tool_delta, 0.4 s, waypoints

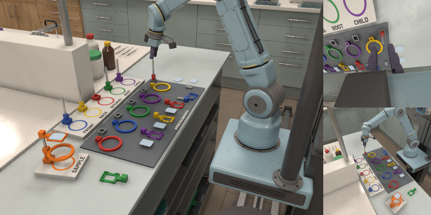R -49 489 1259, -18 98 6, 39 1 92, 22. Camera 1529, -1 51 86, 100 2 0

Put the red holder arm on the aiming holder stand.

R488512572500500500500
